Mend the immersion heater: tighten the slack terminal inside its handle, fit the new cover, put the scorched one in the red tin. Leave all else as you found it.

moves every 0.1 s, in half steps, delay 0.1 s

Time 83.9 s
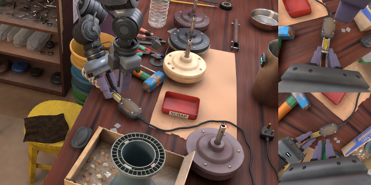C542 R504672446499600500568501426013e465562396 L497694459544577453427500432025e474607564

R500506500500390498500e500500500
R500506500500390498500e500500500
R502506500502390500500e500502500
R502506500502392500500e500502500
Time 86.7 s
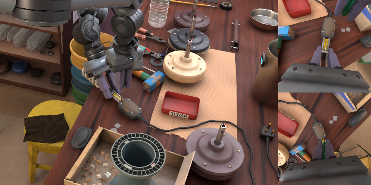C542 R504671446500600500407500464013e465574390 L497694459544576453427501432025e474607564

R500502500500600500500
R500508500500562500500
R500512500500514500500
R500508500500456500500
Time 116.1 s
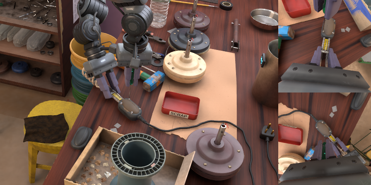C542 R510672451500600501404500471013e465568402 L497694459544577453426500432025e474607564

R500506498500390500500e500506502
R500506498500392498500e500502500
R500506498500392498500e500502500
R500506498500390498500e500502502
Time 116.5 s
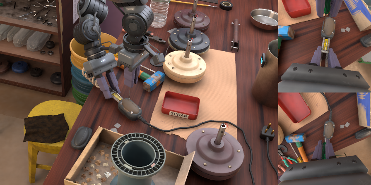C542 R510672451499600501465500406013e465568402 L497694459544577453426500432025e474607564

R500506498500390498500e500500502
R502506498500390498500e500500500
R502506498500392498500e500502500
R502506500500392498500e500506502
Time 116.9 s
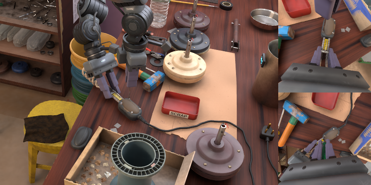C542 R510672451499600500544501410013e465567402 L497694459544577453426500432025e474607564

R502506500500390498500e500504502
R502506500500390498500e500502502
R500506500502392498500e500500500
R500506500502390498500e500500500
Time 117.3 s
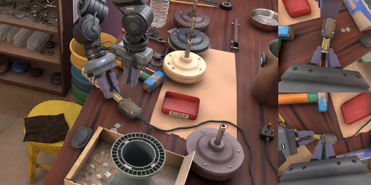C542 R510672451499600500596501471013e465567403 L497694459544577453427500432025e474607564

R500506500500390500500e500502500
R500506500500398500500
R500506500502436500500
hold
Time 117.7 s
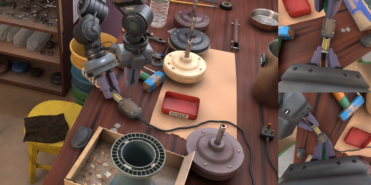C542 R510672451500600500590500544013e465565403 L497694459544577453427500432025e474607564

R500506500500494500500
hold
hold
R500500500e501504494
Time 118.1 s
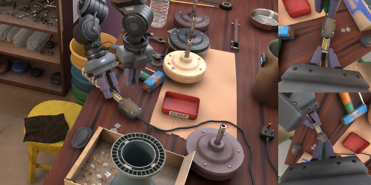C542 R510672451499600500588501547013e465565404 L497694459544577453427500432025e474607564

R500494500500506498500e501502492
R500492500500544498500
R500496500500586500500
R500500500500604500500
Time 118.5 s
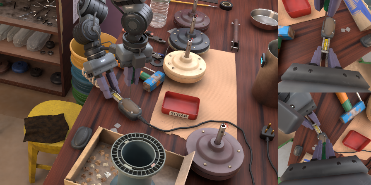C542 R510671451500600500594500534013e465566402 L497694459544577453427500432025e474607564

R500500500500608500500
R500500500500608500500
R500500500500606500500
R500500500500606500500e499520494
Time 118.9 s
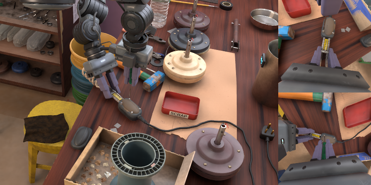C542 R510671451500600500589500454013e466573399 L497694459544577453426500432025e474607564

R500500500500608500500e502506498
R500500500500608500500e500498500
R500500500500608500500e502500500
R500500500500606500500e502500500
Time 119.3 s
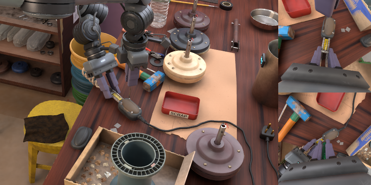C542 R510671451500600500517500401013e466576398 L497694459544577453426500432025e474607564

R500500502500606500500e500500502
R500500502500608500500e500500502
R500500500500608500500e500500500
R500500500500608500500e502502500
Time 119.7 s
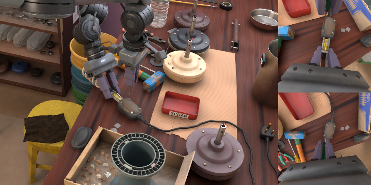C542 R510671451500600500439500421013e466576398 L497694459544577453426500432025e474607564

R500500500500608500500e502502500
R500500500500608500500e502502500
R500500500500600500500e500496502
R500506500500560500500
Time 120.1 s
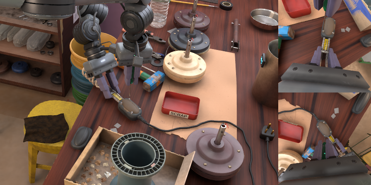C542 R510671451500600500402500482013e466576398 L497694459544577453426500432025e474607564

R500512500500512500500
R500510500500458500500
R500506500500414500500
R500506500500394500500
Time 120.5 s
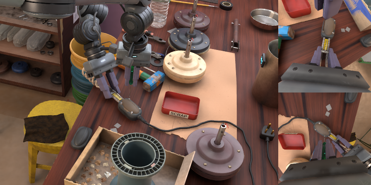C542 R510672451500600500400500495013e466576399 L497694459544577453426500432025e474607564

R498506498500390500500
R498506498500390500500
R498506498500390500500
R498506498498390500500e498484512
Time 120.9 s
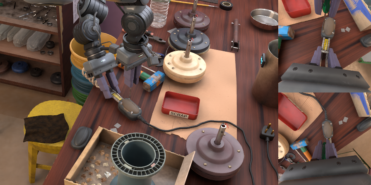C542 R510672451500600501435501424013e466570401 L497694459544577453426500432025e474607564

R498506498498390500500e499492506
R498506498498388500500e500504502
R498506498500388500500e500502502
R499506496500390500500e500498500
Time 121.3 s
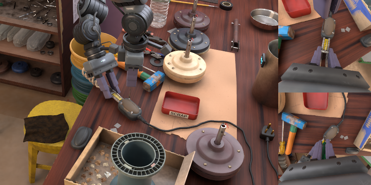C542 R510672451500600500523500403013e465567402 L497694459544577453426500432025e474607564

R499506496498390498500e500502502
R499506496498390498500e500504502
R500506498498390500500e500504502
R500506498500390500500e500504502
